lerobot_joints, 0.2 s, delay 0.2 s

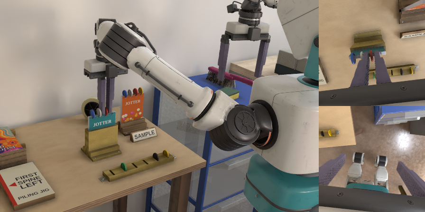R joints 133 8 -96 82 -48 97 -106, 372 14 295, 0 0 -100, 0 -100 0, 128. L joints -41 133 32 78 -56 82 -155, 502 416 158, 0 0 -100, 23 -97 0, 13. Torso joints 270. Base. Camera -583 712 671, 84 -37 -40, -38 -92 8
{"right_j1.pos": 133.3, "right_j2.pos": 8.5, "right_j3.pos": -95.9, "right_j4.pos": 82.3, "right_j5.pos": -47.7, "right_j6.pos": 96.7, "right_j7.pos": -105.9, "right_grip.pos": 100, "left_j1.pos": -40.8, "left_j2.pos": 132.7, "left_j3.pos": 32.4, "left_j4.pos": 78.1, "left_j5.pos": -55.8, "left_j6.pos": 81.6, "left_j7.pos": -154.8, "left_grip.pos": 10, "t1.pos": 269.9, "forward.pos": 0.0, "left.pos": 0.0, "turn_left.pos": 0.0}

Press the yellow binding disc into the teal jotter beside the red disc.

{"right_j1.pos": 133.3, "right_j2.pos": 8.5, "right_j3.pos": -95.9, "right_j4.pos": 82.3, "right_j5.pos": -47.7, "right_j6.pos": 96.7, "right_j7.pos": -105.9, "right_grip.pos": 100, "left_j1.pos": -34.6, "left_j2.pos": 133.0, "left_j3.pos": 32.6, "left_j4.pos": 82.2, "left_j5.pos": -54.6, "left_j6.pos": 85.5, "left_j7.pos": -151.3, "left_grip.pos": 10, "t1.pos": 269.9, "forward.pos": 0.0, "left.pos": 0.0, "turn_left.pos": 0.0}
